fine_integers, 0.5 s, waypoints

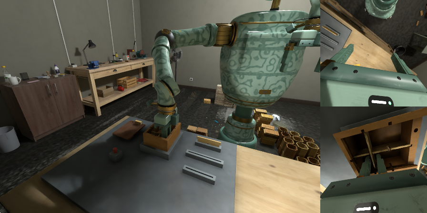R 412 -515 921, 1 0 -100, -91 42 -1, 18. L 346 -40 1187, 0 0 -100, 0 100 0, 110. Base. Camera 887 -514 1274, -91 -5 -41, -5 100 -1
41156,-51478,92090,-16908,26369,-4,1826,34648,-3961,118655,3,-31406,-10,11000,0,0,0

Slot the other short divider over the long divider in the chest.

41018,-49890,97494,-16900,26370,-28,3427,34638,-3953,118656,3,-31410,-6,11000,-7,6,2
